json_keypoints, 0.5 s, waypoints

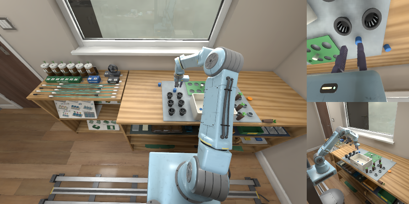R 651 27 123, 0 1 -100, -1 100 1, 26. Base. Camera 16 187 698, 63 2 -78, 3 -100 0
{"arm": {"points": [651.2, 26.3, 243.4, 650.8, 3.9, 123.3, 650.5, 50.2, 123.6]}, "base": [0.0, 0.0, 0.000]}

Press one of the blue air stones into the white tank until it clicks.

{"arm": {"points": [694.7, 42.9, 194.3, 694.7, 12.2, 74.1, 693.8, 75.2, 74.5]}}
